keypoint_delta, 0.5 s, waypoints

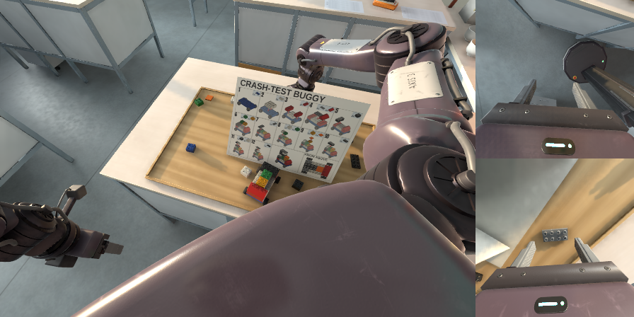R 249 612 591, 0 100 0, -44 0 90, 80. L -332 511 54, 0 100 0, 99 0 -15, 74. Base. Head -30 59. Camera 679, 0 86 51, 100 0 0

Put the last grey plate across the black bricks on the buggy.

R498538498 L499500500501500501501500499 B500500500
